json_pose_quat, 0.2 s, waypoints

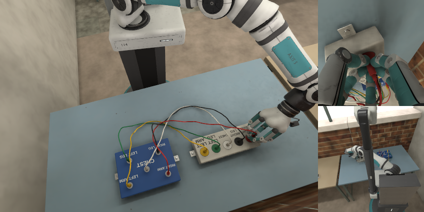R 581 431 882, 31 -48 -82, 41 -71 58, 10, tips 0 -16 142, 10 -2 145, 7 9 143, -7 9 143, -11 -3 145. Base. Camera 731 74 1522, -46 0 -89, 9 99 -5
{"arm": {"position": [0.581, 0.431, 0.882], "rotation": [0.289, 0.919, 0.252, 0.091], "gripper": 0.010, "thumb": [0.000, -0.016, 0.142], "index": [0.010, -0.002, 0.145], "middle": [0.007, 0.009, 0.143], "ring": [-0.007, 0.009, 0.143], "little": [-0.011, -0.003, 0.145]}, "base": [0.000, 0.000, 0.000]}

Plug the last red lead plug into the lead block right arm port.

{"arm": {"position": [0.581, 0.431, 0.880], "rotation": [0.288, 0.919, 0.252, 0.090], "gripper": 0.000, "thumb": [0.000, -0.006, 0.136], "index": [-0.024, 0.005, 0.113], "middle": [-0.007, -0.007, 0.128], "ring": [0.007, -0.007, 0.128], "little": [0.023, 0.004, 0.115]}}
